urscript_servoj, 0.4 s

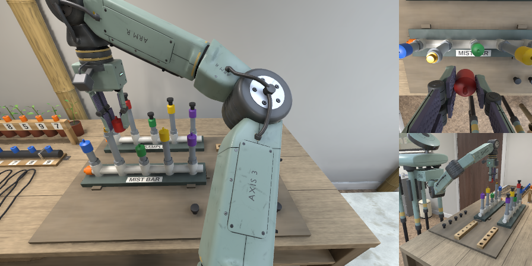R joints 24 121 -66 88 -57 112 -104, 614 216 260, -1 0 -100, 3 -100 0, 27. Torso joints 600. Base. Head 0 35. Camera 244 0 486, 81 0 -58, 0 -100 0
servoj([0.4267, 2.1132, -1.1501, 1.5389, -0.9894, 1.9522, -1.8225])
rq_move(198)
set_torso([0.600])
set_base([0.000, 0.000, 0.0000])
set_head([0.0025, 0.6180])

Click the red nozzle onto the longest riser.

servoj([0.2432, 2.1288, -1.2493, 1.3619, -1.0522, 1.9532, -1.8549])
rq_move(221)
set_head([0.0045, 0.6162])
